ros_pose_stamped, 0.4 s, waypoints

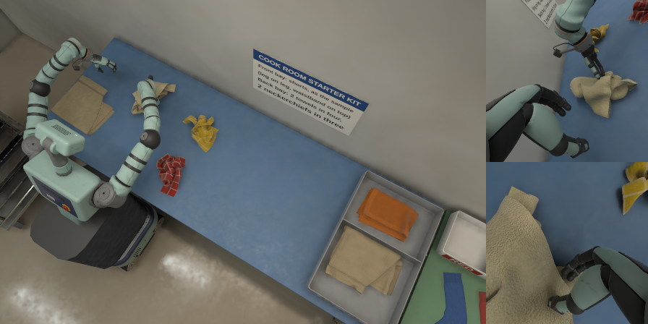R 658 -15 51, -6 70 -71, 6 -71 -70, 37, tips 12 15 105, 18 64 106, 3 64 105. L 648 190 203, 0 0 -100, -57 82 0, 49, tips 13 -8 104, 17 -70 105, 3 -70 105. Base. Camera 115 -969 1707, 28 19 -94, 51 -86 -2
right_pose: {position: {x: 0.6580, y: -0.0152, z: 0.0510}, orientation: {x: -0.924, y: -0.037, z: 0.015, w: 0.380}}
right_gripper: {position: 0.0365}
right_thumb: {thumb_x: 0.0124, thumb_y: 0.0149, thumb_z: 0.1047}
right_index: {index_x: 0.0176, index_y: 0.0641, index_z: 0.1055}
right_middle: {middle_x: 0.0033, middle_y: 0.0639, middle_z: 0.1051}
left_pose: {position: {x: 0.6478, y: 0.1901, z: 0.2026}, orientation: {x: 0.300, y: -0.954, z: 0.002, w: 0.000}}
left_gripper: {position: 0.0491}
left_thumb: {thumb_x: 0.0127, thumb_y: -0.0085, thumb_z: 0.1042}
left_index: {index_x: 0.0175, index_y: -0.0703, index_z: 0.1052}
left_middle: {middle_x: 0.0032, middle_y: -0.0701, middle_z: 0.1051}
base: {forward: 0.0000, left: 0.0000, turn_left: 0.000}

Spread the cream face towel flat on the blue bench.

right_pose: {position: {x: 0.6415, y: -0.0139, z: 0.0503}, orientation: {x: -0.924, y: -0.037, z: 0.016, w: 0.380}}
right_gripper: {position: 0.0368}
right_thumb: {thumb_x: 0.0123, thumb_y: 0.0146, thumb_z: 0.1047}
right_index: {index_x: 0.0175, index_y: 0.0641, index_z: 0.1058}
right_middle: {middle_x: 0.0033, middle_y: 0.0644, middle_z: 0.1051}
left_pose: {position: {x: 0.6479, y: 0.1902, z: 0.2026}, orientation: {x: 0.300, y: -0.954, z: 0.002, w: 0.000}}
left_thumb: {thumb_x: 0.0127, thumb_y: -0.0079, thumb_z: 0.1041}
left_index: {index_x: 0.0174, index_y: -0.0705, index_z: 0.1052}
left_middle: {middle_x: 0.0033, middle_y: -0.0702, middle_z: 0.1051}
